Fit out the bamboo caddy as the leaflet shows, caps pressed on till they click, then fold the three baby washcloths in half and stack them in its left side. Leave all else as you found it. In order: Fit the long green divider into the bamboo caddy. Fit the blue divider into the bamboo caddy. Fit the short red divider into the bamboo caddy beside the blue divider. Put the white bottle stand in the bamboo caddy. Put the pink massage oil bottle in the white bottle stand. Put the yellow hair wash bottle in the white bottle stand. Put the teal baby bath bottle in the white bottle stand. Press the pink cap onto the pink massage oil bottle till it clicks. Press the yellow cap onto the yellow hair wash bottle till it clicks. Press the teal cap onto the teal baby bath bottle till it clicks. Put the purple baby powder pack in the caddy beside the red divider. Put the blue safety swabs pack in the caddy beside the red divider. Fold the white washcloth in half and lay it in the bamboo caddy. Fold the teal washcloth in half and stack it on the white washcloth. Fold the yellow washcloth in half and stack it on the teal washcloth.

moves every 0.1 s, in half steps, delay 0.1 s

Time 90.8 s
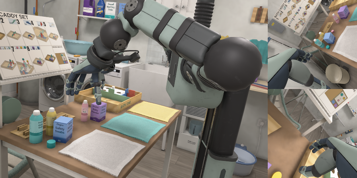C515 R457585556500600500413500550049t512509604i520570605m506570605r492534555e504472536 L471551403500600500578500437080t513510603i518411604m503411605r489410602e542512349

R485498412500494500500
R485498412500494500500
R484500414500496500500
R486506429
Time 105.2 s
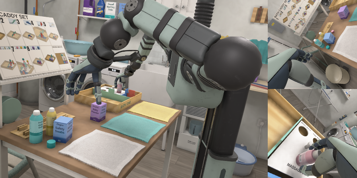C515 R485603634499600498420500561045t513510605i520568605m505568605r492534553e526496589 L471551403500600500578500437080t513510603i518411604m503411605r489410602e542512349

hold
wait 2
R502496497
hold
hold
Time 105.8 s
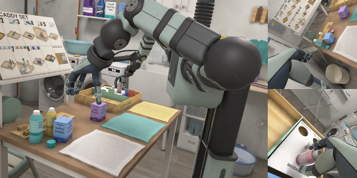C515 R485603634499600498420500561046t513510605i520569605m505568605r492534555e526496589 L471551403500600500578500437080t513510603i518411604m503411605r489410602e542512349

hold
R503490499
R503478499
R501468498
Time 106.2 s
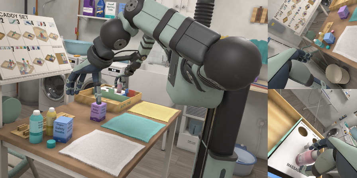C515 R485601634499600498421500561046t513510605i520569605m505568605r492534555e526495589 L471551403500600500578500437080t513510603i518411604m503411605r489410602e542512349

R501462498501498498500
R503454499
R501450498503500499500
R495452485503498499500
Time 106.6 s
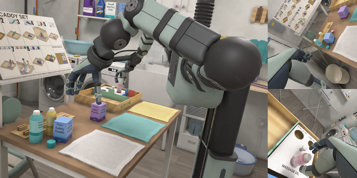C515 R485592634499600498420500560046t513510605i520569605m505568605r492534555e526490585 L471551403500600500578500437080t513510603i518411604m503411605r489410602e542512349

R489458468503496499500
R477472440500494500500
R471486420500492500500
R469494412500490500500
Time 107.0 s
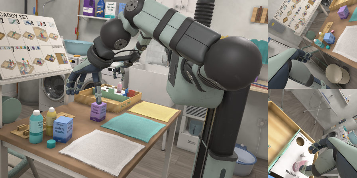C515 R481585624500600499418500557046t513510605i520569605m505568605r492534555e524482579 L471551403500600500578500437080t513510603i518411604m503411605r489410602e542512349

R469496412500490500500
R469496412500492500500
R468494413500492500500
R466494412500490500500
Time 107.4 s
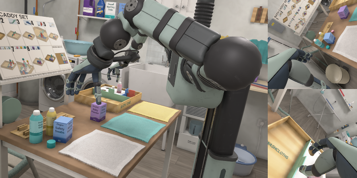C515 R473584605500600500414500552046t513510605i520569605m505568605r492534555e519476570 L471551403500600500578500437080t513510603i518411604m503411605r489410602e542512349

R467496411498490499500
R469496412498492499500
R468496413500492500500
R468496413499490502500
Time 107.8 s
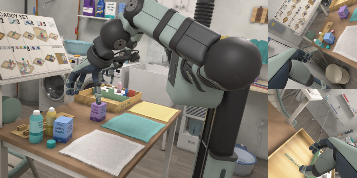C515 R466583586500600500411500546046t513510605i520569605m505568605r492534555e513473559 L471551403500600500578500437080t513510603i518411604m503411605r489410602e542512349

R468496413499490502500
R468496413500492500500
R469496412500492500500
R469496412500492500500
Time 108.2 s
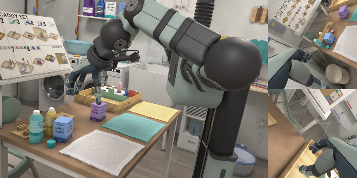C515 R458583567500600500408500539046t513510605i520569605m505568605r492534555e508471546 L471551403500600500578500437080t513510603i518411604m503411605r489410602e542512349

R468496413500492500500
R468498413500494500500
R468498413499494502500
R468498413499494502500
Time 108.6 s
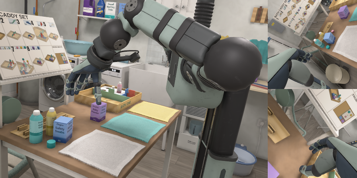C515 R451583547500600500406500535046t513510605i520569605m505568605r492534555e504471531 L471551403500600500578500437080t513510603i518411604m503411605r489410602e542512349

R468498413500496500500
R467500415500496500500
R468500413498494499500
R469500414498494499500e493514468
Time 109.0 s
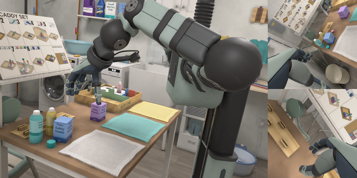C515 R444582528500600500405500531046t513510605i520569605m505568605r492534555e503473517 L471551403500600500578501437080t513510603i518411604m503411605r489410602e542512349

R468498416500494500500e489516484
R468498416499494502500e483518493
R469500414499494502500e481524493
R469500414500496500500e480528486
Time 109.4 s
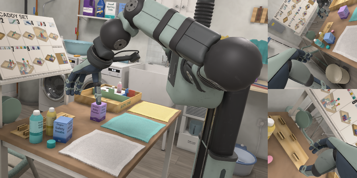C515 R436582509500600500404500527046t513510605i520569605m505568605r492534555e501476512 L471551403500600500578501437080t513510603i518411604m503411605r489410602e542512349

R467498415500496500500e480532479
R468498413499494502500e478534478
R469500414499494502500e476540481
R473504424500494500500e476544479
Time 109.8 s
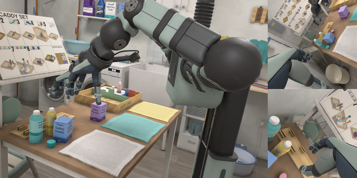C515 R429582490500600500403500523046t513510605i520569605m505568605r492534555e497483508 L471551403500600500578501437080t513510603i518411604m503411605r489410602e542512349

R477510437e477546480
R487516462e483538485
R496520486
R501516498499498502500
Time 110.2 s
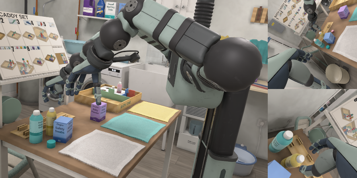C515 R424585478501600500402500521046t513510605i520569605m505568605r492534555e492491504 L471551403500600500578500437080t513510603i518411604m503411605r489410602e542512349

R502512504
R502508504
hold
hold
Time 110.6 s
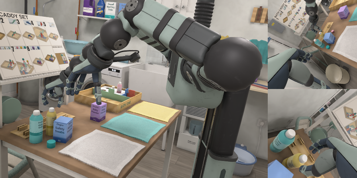C515 R424588478500600500402500520046t513510605i520569605m505568605r492534555e491493504 L471551403500600500578501437080t513510603i518411604m503411605r489410602e542512349

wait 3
R502498504
R503498506
hold
hold
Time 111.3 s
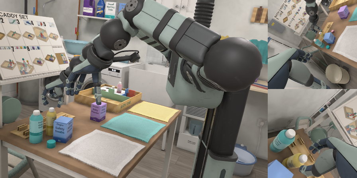C515 R424588478500600500402500520046t513510605i520569605m505568605r492534555e491493504 L471551403500600500578501437080t513510603i518411604m503411605r489410602e542512349

hold
R502502501t500501500i500499500
R499504502m501499500
R499508502t500504500i500498500
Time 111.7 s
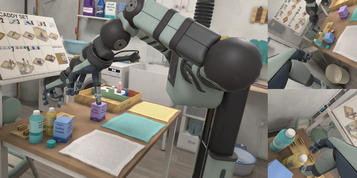C515 R424588478500600500402500520045t513510605i520568605m505568605r492534555e491493504 L471551403500600500578501437080t513510603i518411604m503411605r489410602e542512349

R499510502500502500500t500501500
R499512502t500502500m500499500e490518501
R501512503t500507499i500496499m500496499r500500499
R501514503t500502500i500498500m500497500r500500501
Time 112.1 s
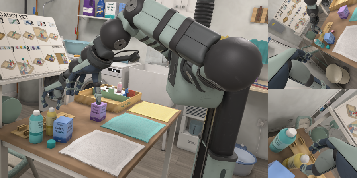C515 R423591478500600500402500521042t513513605i520567605m506567605r492534555e490496504 L471551403500600500578501437080t513510603i518411604m503411605r489410602e542512349

R502512501t500503500i500498500m500499500r500501500
R503508502t500507499i500496500m500497500r500500499
R503506502t500501500i501500500m500500501r500499500
Rt500498500i501500500m500499500r500499500
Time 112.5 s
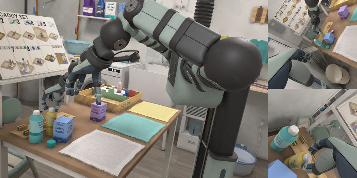C515 R423593478500600500402500521032t513519604i520562605m506563605r492534555e489498504 L471551403500600500578500437080t513510603i518411604m503411605r489410602e542512349

Ri500501500r500500501
R501498503
hold
Rt500501500i500498500m500499500
Rt500505500i500495500m500496500
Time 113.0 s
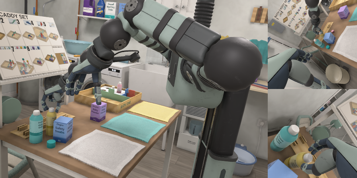C515 R423594478500600500402500521035t513516604i520563605m506563605r492534556e489498504 L471551403500600500578501437080t513510603i518411604m503411605r489410602e542512349

hold
Rt500504500i500495500m500496500
Rt500503500i500495500m500496500
Rt500503500i500495500m500496500
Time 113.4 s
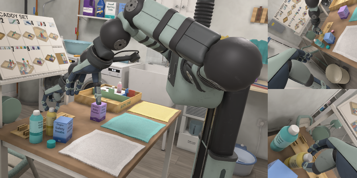C515 R423594478500600500402500521025t513520604i520558605m506559605r492534556e489498504 L471551403500600500578501437080t513510603i518411604m503411605r489410602e542512349

Rt500504500i500495500m500496500
Rt500504500i500495500m500496500
Rt500504500i500495500m500496501
Rt500499500i500494500m500498501
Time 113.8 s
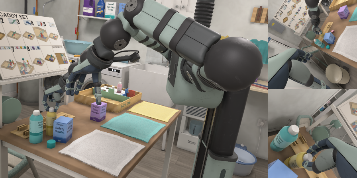C515 R423594478500600500402500521019t513522605i520553606m506554605r492534556e489498504 L471551403500600500578501437080t513510603i518411604m503411605r489410602e542512349

Rt500507498i499497499m500498499r500500499
Rt501515496i499495498m499495497r500500497
Rt502521493i498493496m499493496
Rt502519494
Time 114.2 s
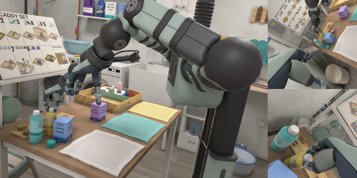C515 R423594478500600500402500521017t512523604i520551606m505554605r492534554e489498504 L471551403500600500578501437080t513510603i518411604m503411605r489410602e542512349

Rt502519494i498491497m500490496r500500498
Rr500500498
Ri499490497r500500498
hold
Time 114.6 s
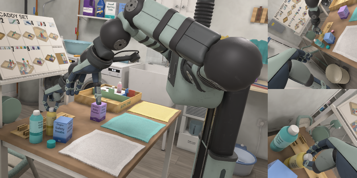C515 R423594478500600500402500521016t512524604i520552605m505554605r492534551e489498504 L471551403500600500578501437080t513510603i518411604m503411605r489410602e542512349

R503496502r500500498
R502492501
R501488503
R501484503i498489496m500493497r500501498
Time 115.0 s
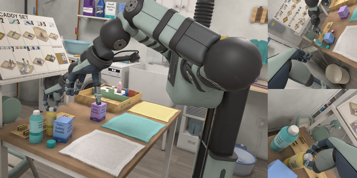C515 R423593478500600500402500521014t512525604i521552605m505552605r492534549e489498504 L471551403500600500578500437080t513510603i518411604m503411605r489410602e542512349

R501480503
R502478504
R502480504
R502484501t504518494r500501499
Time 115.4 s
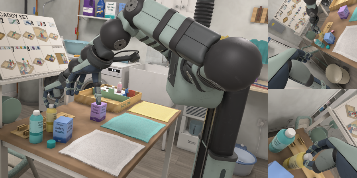C515 R423589479500600500402500521014t512525604i521551605m506552605r492535548e490495504 L471551403500600500578501437080t513510603i518411604m503411605r489410602e542512349

R502486501
R502488501
hold
hold
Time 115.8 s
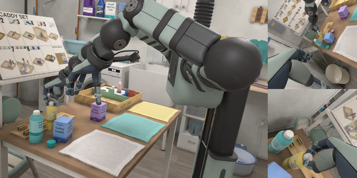C515 R423587478500600500402500521014t513525604i521551605m506552605r492536547e491494505 L471551403500600500578501437080t513510603i518411604m503411605r489410602e542512349

hold
R500488504
R499478506i497489496m499494498r500501500
R498468508
R499464513
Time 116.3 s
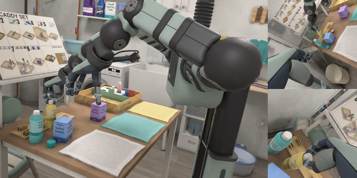C515 R422585479500600500402500521014t513525604i521551605m506552605r492536547e491492505 L471551403500600500578500437080t513510603i518411604m503411605r489410602e542512349

R500460523
R505460535
R513470557501504498500
R521482575501506498500
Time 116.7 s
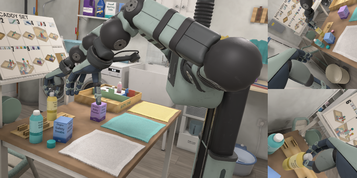C515 R422577483500600500402500521014t513525604i521552605m505552605r492537547e493486509 L471551403500600500578501437080t513510603i518411604m503411605r489410602e542512349

R524490581500508500500
R526494583500508500500
R527496584500508500500
R527496584500506500500
